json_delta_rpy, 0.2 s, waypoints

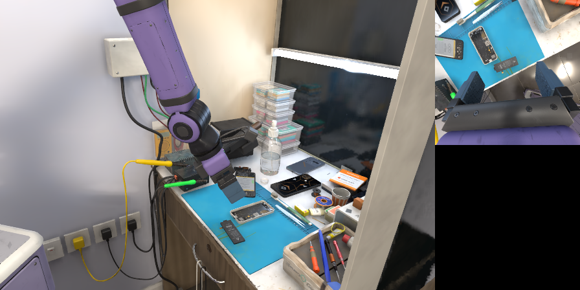R 620 -556 167, 20 -46 -87, -90 -43 2, 94. Camera 24 -660 544, 89 21 -42, 23 -97 2

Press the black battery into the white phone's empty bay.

{"arm": {"position": {"x": 16.7, "y": -10.2, "z": -49.2}, "rotation": {"roll": 3.9, "pitch": 1.3, "yaw": 6.6}}}
